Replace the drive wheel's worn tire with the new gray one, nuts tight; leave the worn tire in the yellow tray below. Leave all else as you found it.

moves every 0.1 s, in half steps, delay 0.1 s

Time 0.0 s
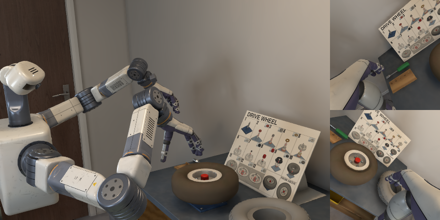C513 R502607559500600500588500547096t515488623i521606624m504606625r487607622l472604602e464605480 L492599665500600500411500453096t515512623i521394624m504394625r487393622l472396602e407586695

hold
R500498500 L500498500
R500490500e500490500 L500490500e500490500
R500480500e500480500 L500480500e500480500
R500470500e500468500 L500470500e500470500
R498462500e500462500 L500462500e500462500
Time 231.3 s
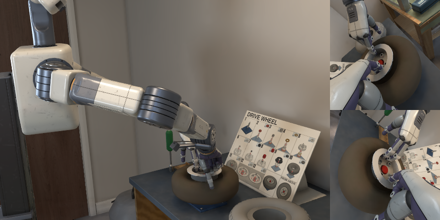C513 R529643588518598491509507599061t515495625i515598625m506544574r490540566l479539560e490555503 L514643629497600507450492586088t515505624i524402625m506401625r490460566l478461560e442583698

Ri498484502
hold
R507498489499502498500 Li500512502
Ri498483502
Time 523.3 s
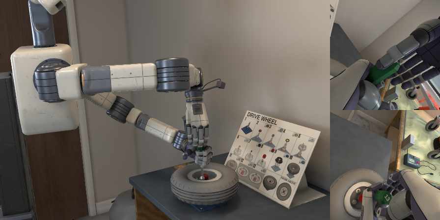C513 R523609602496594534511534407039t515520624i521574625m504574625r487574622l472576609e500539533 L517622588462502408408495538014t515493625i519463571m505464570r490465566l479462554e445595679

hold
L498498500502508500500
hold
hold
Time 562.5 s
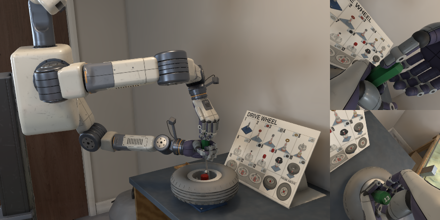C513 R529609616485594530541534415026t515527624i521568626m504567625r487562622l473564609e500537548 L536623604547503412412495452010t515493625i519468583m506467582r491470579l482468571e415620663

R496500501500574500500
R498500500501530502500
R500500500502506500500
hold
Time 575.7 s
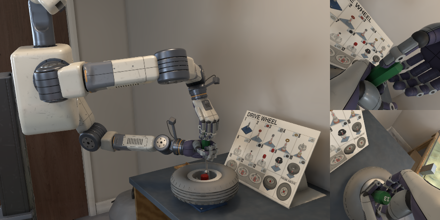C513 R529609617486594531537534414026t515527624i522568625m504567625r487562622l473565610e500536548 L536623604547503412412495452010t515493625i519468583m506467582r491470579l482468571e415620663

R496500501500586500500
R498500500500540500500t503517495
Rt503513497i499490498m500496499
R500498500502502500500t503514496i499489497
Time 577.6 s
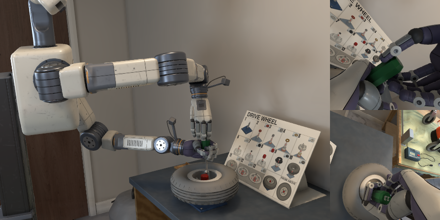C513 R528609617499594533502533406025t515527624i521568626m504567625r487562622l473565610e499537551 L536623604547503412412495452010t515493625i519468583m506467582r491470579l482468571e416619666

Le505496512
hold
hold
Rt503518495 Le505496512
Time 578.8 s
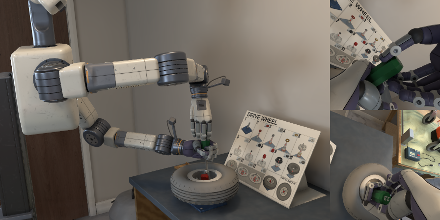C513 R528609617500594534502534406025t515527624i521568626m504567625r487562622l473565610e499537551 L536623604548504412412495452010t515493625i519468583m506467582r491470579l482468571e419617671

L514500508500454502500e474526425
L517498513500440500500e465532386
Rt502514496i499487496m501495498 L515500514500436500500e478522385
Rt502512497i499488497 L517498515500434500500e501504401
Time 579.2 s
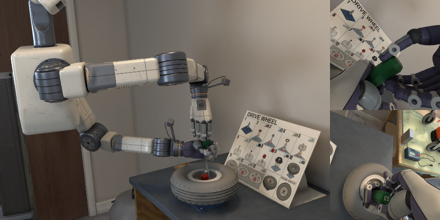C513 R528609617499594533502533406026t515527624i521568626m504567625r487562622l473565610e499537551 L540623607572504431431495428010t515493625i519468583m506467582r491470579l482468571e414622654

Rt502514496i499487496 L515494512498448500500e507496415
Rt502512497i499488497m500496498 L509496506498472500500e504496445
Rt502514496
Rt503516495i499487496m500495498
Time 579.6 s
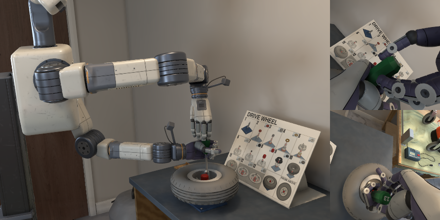C513 R529609617499594534502534406026t515527624i522568625m504567625r487562622l473565610e499537551 L543622610589503454454494411010t515493625i519468583m506467582r491470579l482468571e415621643

Rt503515496
Rt503517495i498485496m501494498
Rt503522493i498483495m501493498
Rt504527490i499480494m501491497
L501498496502502500500
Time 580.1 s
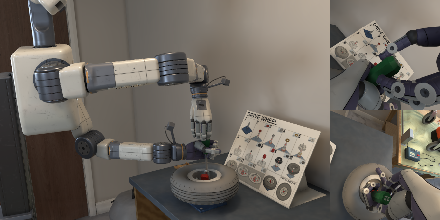C513 R528609617500594534502534406025t515527624i521568625m504567625r487562622l473565610e499537551 L542622610589503454454494411010t515493625i519468583m506467582r491470579l482468571e415621643

Rt504526491 L500498492502506500500e507498514
Rt504525492i498481494 Le506498516
Rt503523492i498482494m500491497 L501498496
Rt503520493i498484495m500492497
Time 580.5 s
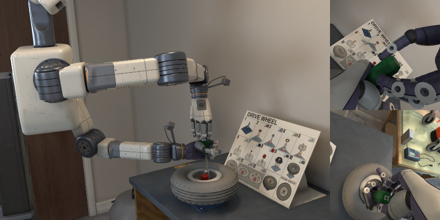C513 R529609617500594533502533406025t515528624i521569625m504568625r487562622l473565610e499537551 L542622609587504452452495413010t515493625i519468583m506467582r491470579l482468571e415621645

Rt503518495i499485496
Rt503516495i499486496m501493497
Rt503515496i499485496m501493498 Li500500493m500501490r500502489l501501491
hold
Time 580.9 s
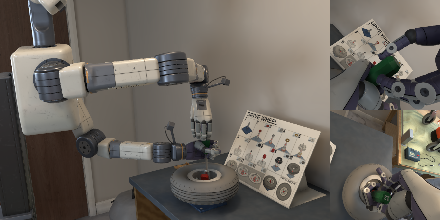C513 R529609616500594533502533406025t515528624i521569625m504568625r487562622l473565610e499537551 L542622609587504452452495413010t515493625i519468581m506467580r491470576l482468569e415621645

Rt502518495i499483496 Li500499494m500500491r500500491l500500492
Rt502519494i499483495 Li500498495m500498494r500498494l499498495
Li500497496m500497496r500497496l499498496
Rt502517495i499484495 Li500497496m500496496r499497496l499497496
Li500497496m500496496r499496496l499497496
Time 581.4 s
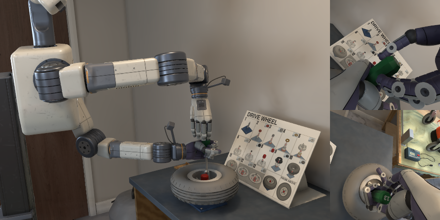C513 R529609616500594533502533406025t515528624i521569626m504567625r487562622l473565610e499537551 L542622609587504451452495413012t515493625i520466572m506466570r491469565l480466559e415621645

Li501497496l499497497
Li501497496m499497495r499496496l500498498
Li501497496
Lm499497495r500497496l500499499
Li500497496m500497495r501497495
hold
Rt502513497i499489497m500495498 L500498498500504500500
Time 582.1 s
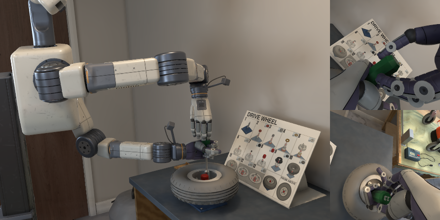C513 R529609617500594533502533406025t515527624i521568625m504567625r487562622l473565610e499537551 L542622609587504452452495413014t515493625i520463570m505464569r490467563l479462554e415621645

Rt501504499i500496499m500498499 L496500493500522502500e504500540
Rt500499500i500501500m500501500r500501500l500501500 L491500485500540502500
Rt500497500i500503500m500504500r500504500l500504500 L488500482500552500500
Rt499495500i500504500m500506500r500506500l500506500 L486500482500556500500e512488584
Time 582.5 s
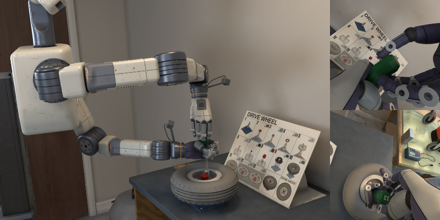C513 R529609617500594534502534406029t515526624i522571626m504569625r487563622l473566610e499537551 L540622606575504434434495425016t515493625i520462571m505463570r491466562l479462554e415621656

Rt499493500i499505500m500505500r500511500l500511500 L484500483500558500500m500498493r500496497e520480590
Rt500495500 L484500483500560500500m500500490r499496497l500501500e533466597
Rt500498500 L481500487500560502500m500501489
Ri500499500 L480500489500562502500r500497496
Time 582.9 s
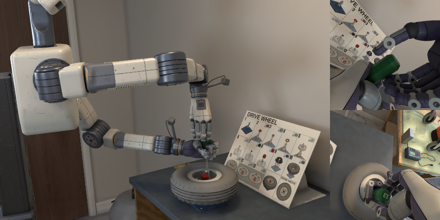C513 R528609617500594534502534406040t515520624i521576626m504574625r487574622l473576610e499537550 L535622602546504411411495454017t515493625i520460572m505461571r490464562l479462555e420616672

Ri500498500 L480500491500562502500r500497495l501501500e566430587
L479500493500558500500r501497494e570426572
Ri500497499 L486500497502542500500e552444546
R502500499 L495500497e530468520
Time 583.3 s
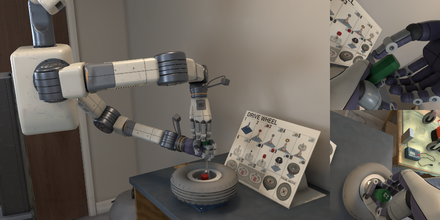C513 R528609617500594534502534406040t515520624i521575626m504574625r487574622l473577610e499537550 L531622601516503401401495484017t515493625i520460573m505461572r490464562l479463555e430605685

Ri500497500 Lr500497496l500499499e518482509
Lr499497495l499498499
Ll499498498
Lr500497494
Rt500505500m500495500r500495500l500497499 Lr501497494l501500499
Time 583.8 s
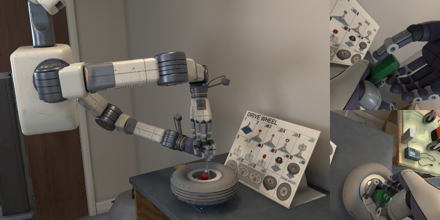C513 R528609617500594534502534406039t515520624i521575626m504574625r487574622l473577610e499537550 L530622601514503401401494485017t515493625i520460573m505461572r490464561l478461554e430605685

Ri500498500l500491499 Lr501497493l502502500
R502500500500502500500t500505500i500499500m500495500r500495500l500495500
Rt500504500m500495500r500495500l500495500
Rt500504500m501500500
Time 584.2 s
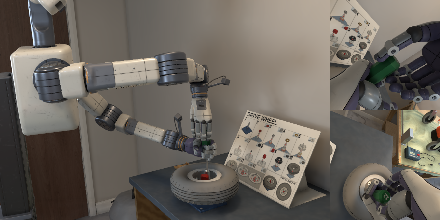C513 R529609617500594534501534406031t515526624i521575626m504569626r487568622l473570609e499537551 L531622601515503401401495485017t515493625i520460573m506461572r490464560l480462554e430605685

Rt500504499i500495499m500499499
Rt502520494i500486497m500494498
Rt504534485i500478494m500488496
Rt503529488i499481495m500489496 Li500502505m500501507r500501509l501500508
R500500500t505531486i499479494m501488496 Lm500499509r500500510
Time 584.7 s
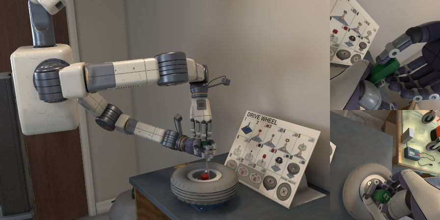C513 R529609617500594533501533406025t514531623i522573625m503568625r487566622l473568609e499537551 L530622601514503401401495486016t515493625i520461574m505463573r490465562l480463556e430605685

Rt505533485i498476493m501488496 Li500502505m500497511r500499511l501499509
Rt506535483i499473492m501487495 Li500502505m500499508r500499509l500498509
Rt505535483i498471491m501485495r500497500l500497500 Lm500503503r500503504l501501505
Rt505532485i498472492 Li499502504m500504498r500505502l502504502
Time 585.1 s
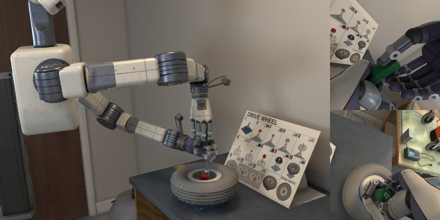C513 R529609616500594533501533406023t515533623i523574625m503567625r487565622l473567609e499537551 L530622601511504401401494488015t515493625i520463581m505462584r490465575l480462567e431604686

Rt505530487i498474493m502487496 Li499502503r501505501l502505500
Rt504528488i498477494m502488496 Li499502501m500501497r501503502l502503502
Rt504525490i498478495m501489496 Li499501498l501502503
Rt503523491i498480495m501490496 Li500499494l501501504
Rt503521492 Li501499495
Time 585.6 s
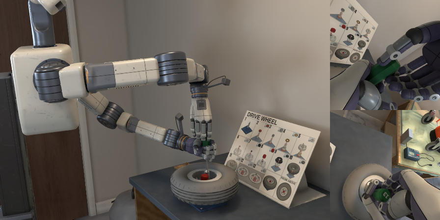C513 R529609616500594533501533406024t515532623i522574626m503567625r487563622l472565609e499537551 L530622601511504401401494489013t515493625i519465582m506465580r491470578l482467570e432603686

Rt502519493m501491497 Li502498496
Rt502519494 Li502497498
Li501497501
Li500499505e507492504
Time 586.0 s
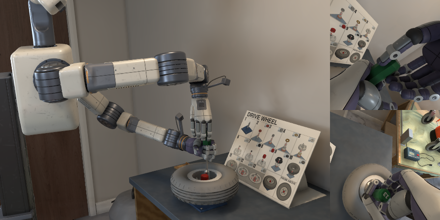C513 R529609616500594533501533406024t515531624i522574626m503567625r487563622l472565609e499537551 L530622601511504401401494489014t515493625i521462577m506465580r491470578l482467571e432603686

Li499501506e514484510
Li499502502e517478513
Le517478513
Li500501498e518478511
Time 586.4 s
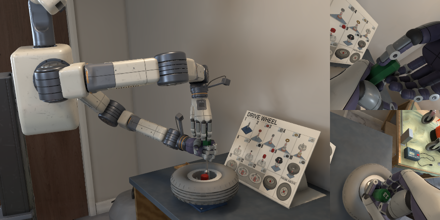C513 R529609616500594533501533406024t515531624i522574626m503567625r487563622l472565609e499537551 L530622601511504401401494489014t515493625i520463582m506465580r491470578l482467571e434600688

Le518478511
Le518476509
Li499501499e520474509
Le520474509
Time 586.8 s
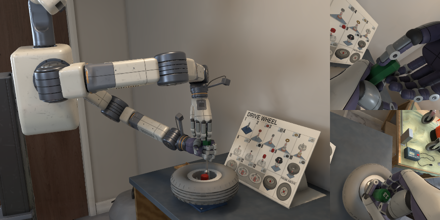C513 R529609616500594533501533406024t515531624i522574626m503567625r487563622l472565609e499537551 L530622601511504401401494489014t515493625i520464581m506465580r491470578l482467571e437595690

Le523472508
Rt503518494i498481496m501492497 Le523470506
Le525466506
Li501499501e528464505
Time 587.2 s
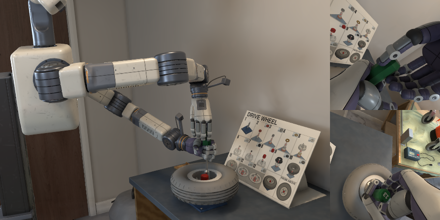C513 R529609616500594533501533406024t515531624i522574626m503567625r487563622l472565609e499537551 L530622601511504401401494489013t515493625i519464580m506465580r491470578l482467571e442590692

Le530460504
Rt502518494i499482496 Le533458500
Rt502517494 Li501499500e534454496
Rm501493497 L504500499500492500500e517476498
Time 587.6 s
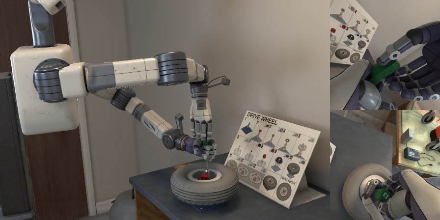C513 R529609616500594533501533406024t515531624i522574626m503567625r487563622l472565609e499537551 L530622601511504401401494489014t515493625i520463581m506465580r491470578l482467571e447582693

Rt502516495 L512502503500474500500i500500499e478532498
L516506508500460500500i499502501m500501501e450574495
Rt502518494 L515506512500454500500i499504501e446578486
L515504512500450500500i499504502m500502502r500499499e462560478
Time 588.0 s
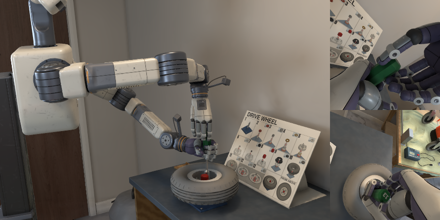C513 R529609617500594534501534406024t515530624i522573626m503566625r487563622l472565609e499537551 L533622602529504404405495471013t515493625i520464581m506465581r491470578l482467571e441591692

L518502511500448500500i499503501m500501501l500500501e483540471
L519504513500442500500e493534461
L519502513500438502500i500501500e499534446
L520498511500436502500e503536431
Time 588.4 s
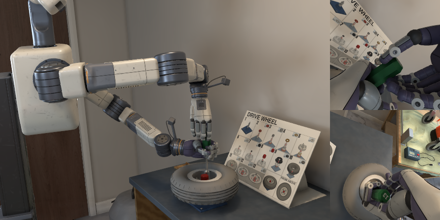C513 R529609617500594534501534406024t515530624i522573626m503566625r487563622l472565609e499537551 L538623605562503422422495438011t515493625i519468583m506466582r492470578l482468571e439599684

L518494509502440500500e507532423
L511498505502462500500
L506498501500484500500
hold
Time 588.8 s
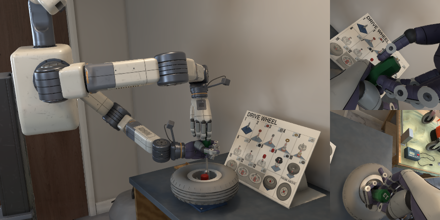C513 R529609616500594534501534406024t515530624i522573626m503566625r487563622l472565609e499537551 L542622608584505446446495416010t515493625i519468583m506466582r492470578l482468571e440603674

hold
hold
hold
hold
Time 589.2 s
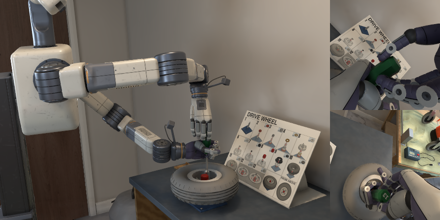C513 R529609617500594534501534406024t515530624i522573626m503566625r487563622l472565609e499537551 L542622608584504446447494416010t515493625i519468583m506466582r492470578l482468571e440603674

L500498498
hold
hold
Li500499494m500500492r500501491l500501492
L500500498m500501490r500502490l501501491
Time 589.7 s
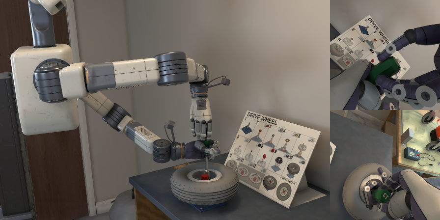C513 R529609617500594534501534406024t515530624i522573626m503566625r487563622l472565609e499537551 L542622608584504446446494416011t515493625i519468581m506466580r492470576l482468569e440603674

Li500499494m500500491r499500491l500500492
Li500498495m500498494r499498494l500499494
Li500498495m500498494r499497495l500498495
Li500498495m500498494r499497496l500498495
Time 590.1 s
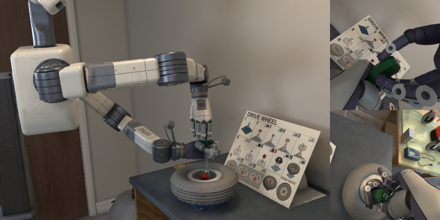C513 R529609617500594534501534406024t515530624i522573626m503566625r487563622l472565609e499537551 L542622608584504446446494416012t515493625i519465573m506466571r491469564l481467559e440603674

Li500498495m500498493r499496496l500497496
Li500498495l500497496
Li501498495r499496497l499497497
Li501498495m499497495r500496497l499497497
Lr500496497l498497498
hold
Ri498483495m502494498
hold
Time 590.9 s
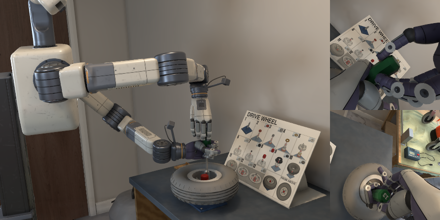C513 R528609617500594534501534406024t516530624i520572625m504566625r487563622l472565609e499537551 L542622608584504447447494415013t515493625i520464571m505466569r490466562l477460553e440603673

hold
Rt502521493i499483496 L498500501
Rt502523492i499482496 L497500503
Rt502524491m500494498l500499500
hold
Rt502523492
hold
Rt501511497i500491498m501497499 L496500499500512500500
Rt500501500i500501500m500501500 L492500492500532500500
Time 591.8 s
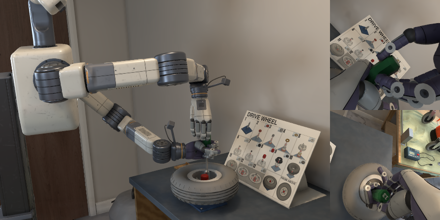C513 R529609617500594534501534406024t515530624i519572625m504565625r487563622l472564609e499537551 L542622608584504446446494416013t515493625i520464571m505466569r490466562l477460553e440603674

Rt500498500i500502500m500503500r500502500l500503500 L486500488500548500500
Rt500496500i500504500m500505500r500505500l500505500 L483500487500556500500e500464566
Rt500491500i500506500m500508500r500511500l500511500 L481498487500558500500
Ri501505500 L481498487500558500500
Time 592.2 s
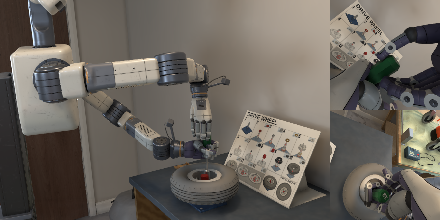C513 R529609617500594534501534406031t515526624i519576625m504569625r487566622l472568609e499537551 L539622604564503423423494436014t515493625i520464572m505465569r490466563l477460553e439597685

Ri501499500r500506500l500506500 L480498489502556500500
Ri501495500m500501500 L482500491502552500500e510466532
Rl500501500 L483500494502548500500e532444527
L483500494502548500500e555418518
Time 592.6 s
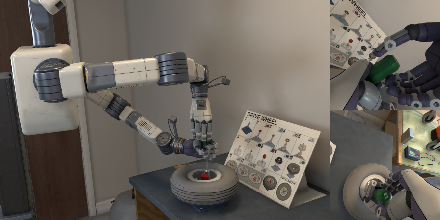C513 R529609617500594534501534406040t515520624i521576626m504574625r487574622l472576609e499537551 L534622602534503406406495466014t515493625i520464571m505465569r490465563l477460553e441591691

Ri500498500 L481500495501550502500m501496496r500497494l502503502
Ri500497500 L485500496501542502500m502496496r500498493l503503502
L490500498503526503500r500498491l504503502
Lm502497495r501499490l503502501
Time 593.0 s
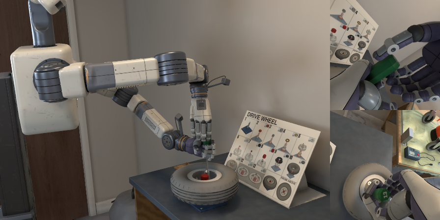C513 R529609617500594534501534406040t515519624i521575626m504574625r487574622l472576609e499537551 L530622601508503400401494492015t515493625i520463571m506463569r490465563l480463555e450578692

Ri501497499 Lm501498493r501499490l502502500
Ri501497499 Lm500498492r501498491l500501498
L495498497502508500500
Ri500497500 L488498497502522500500
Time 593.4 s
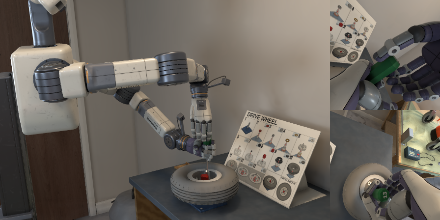C513 R529609617500594534501534406040t515519624i521575625m504574625r487574622l472576609e499537551 L530622601506503400400494494014t515493625i520463571m506464569r491466559l480464555e451577692

Ri500496500 L484500498502538500500
L480500499503546503500
L480498499503548503500
L479498501503550503500e528486456
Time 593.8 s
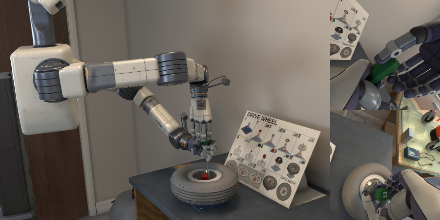C513 R528609617500594534500534406040t515519624i521575626m504574625r487574622l472576609e499537550 L526622601484503401401495515014t515493625i521463571m506464569r491466558l480464554e458570685

Ri501495499 L479498501504546501500e519504457
L485498500504530501500e511504472
L494498500m499497495r499495502l499498501e508498486
L498498500504506501500m498497495r498493503l498496502e506496493
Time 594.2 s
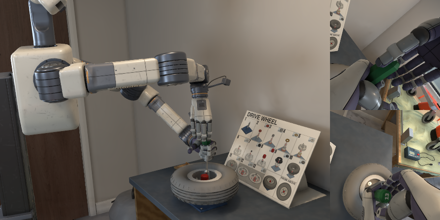C513 R529609617500594534501534406039t515519624i522573625m504574625r487574622l472576609e499537551 L522622602462502407408494538015t515493625i520463570m506463569r491466557l480464554e460571680

Lm497498494r498493503l498496502
Lm498499492r499493503l499497501
Ri499496500 Lm499499490r500493502l501500499
Lm501500489r501493501l503503498
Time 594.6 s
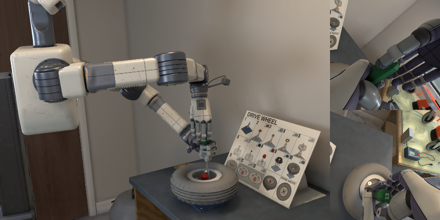C513 R528609617500594534501534406040t515519624i522574625m504574625r487574622l472576609e499537550 L522622602461503408408493539015t515493625i520463571m504463570r489463561l477459556e460571680

R500500500500498500500
R502500500500470500500 Lm501497495r501499497l501503499
R501500502502430500500e502488486 Lm501497495r501498494l501503499
R503482503502400500500 Lr502497493l500503498
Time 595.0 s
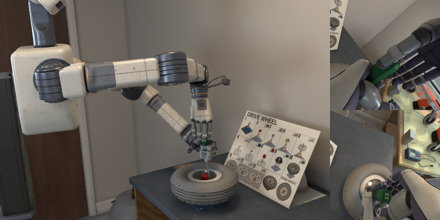C513 R529609617496594534513534407039t515519624i521574626m504574625r487574622l472576609e500536549 L522622602461503408408493539015t515493625i520463571m505463570r490464560l479462555e460571680

R503458503500390500500 Lm501498493
R490432498500388500500e497452454 Lm500499492r501496496l501500499e497504503
R468420488500390500500i500494499e493444438 L498494500502500500500m500499491r501495499l501498499
R454418480500392500500m500499500e490448427 L498486501501498502500
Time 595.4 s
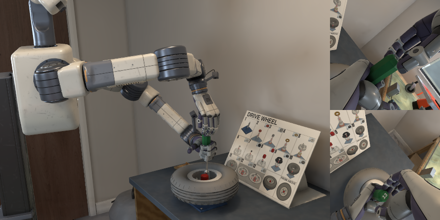C513 R528600616473594522572535440040t515519624i521574626m504574625r487574622l472576609e499528540 L522622602461503408408494539015t515493625i521463571m506464569r491465558l479464554e459572681

R451428475500390500500i500499499e488464425 L498476500
R463452482500390500500i500504500e491486438 L498462500m500497496r499497500l500500501
R481478493500392500500e495504455 L496452501r498495500
R493494502500392500500e499514473 L497456512502492500500m499497495r498494501l500500502
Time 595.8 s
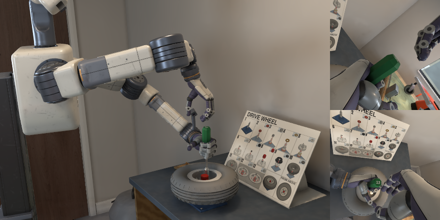C513 R519588611466594498594534507038t515519624i521572625m504574625r487574622l472576609e497524528 L522617602461502408408493538015t515493625i521463571m506463570r490465559l479462554e459568685

R500500506500392500500 L499464520502484500500m499498493r499493502l500500502
R496502501500422500500 L495476534502476500500m499499492r501493501l501501501
R484502490500460500500 L491486541502468500500m499499490l502502500
R463500474500488500500 L486494546500462500500
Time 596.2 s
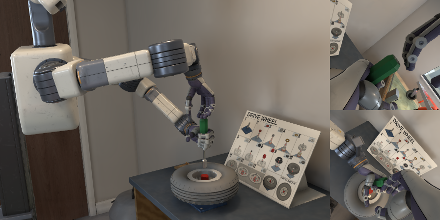C513 R519588611474594478572534560039t515519624i521573625m504574625r487574622l472576609e497527524 L522611607473503404404493526015t515493625i520463571m505463570r489463561l478462556e453564697

R448500462500496500500 L484496545500462498500
R432498450500496500500e483490446 L484496545500462498500m501497495r500499497l500499498
R422500441500494500500e478490434 L487496544500460500500r501498495l500498496
R417500435500494500500e474496431 L486498546500460500500m502497495r501497495l500497496
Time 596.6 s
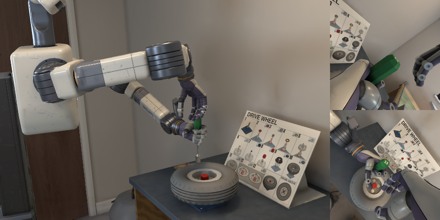C513 R508588603475594477570534563039t515519624i521573625m504574625r487574622l472576609e494526513 L520610616500503400400493500015t515493625i520463571m505463569r490464559l479463555e437573710

R414502434500494502500e472498433 L487498544500460500500m501498494l500498497
R426500444500494502500 L488498540500464500500m501498493r501495499l501500499
R443500456500494502500 L489498536500470498500m500498492r501494501l501502502
R457500466 L493498535500474498500
